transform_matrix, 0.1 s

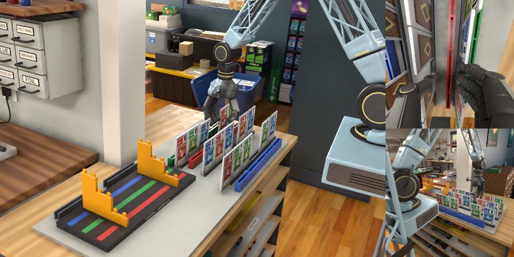R 629 -162 130, 1 0 -100, 100 -6 1, 32, tips 0 -28 176, 30 26 178, 0 26 178, -30 27 178. Base. Camera 92 1245 743, 39 -83 -40, -89 -45 5
matrix: 0.063 0.998 0.009 0.629 0.998 -0.063 0.002 -0.162 0.002 0.009 -1.000 0.130; gripper: 0.032; thumb: 0.000 -0.028 0.176; index: 0.030 0.026 0.178; middle: 0.000 0.026 0.178; ring: -0.030 0.027 0.178
base: 0.000 0.000 0.000

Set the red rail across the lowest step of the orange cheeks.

matrix: 0.062 0.998 0.013 0.630 0.998 -0.062 0.001 -0.162 0.001 0.013 -1.000 0.079; gripper: 0.025; thumb: 0.000 -0.022 0.174; index: 0.030 0.023 0.178; middle: 0.000 0.023 0.177; ring: -0.030 0.023 0.178
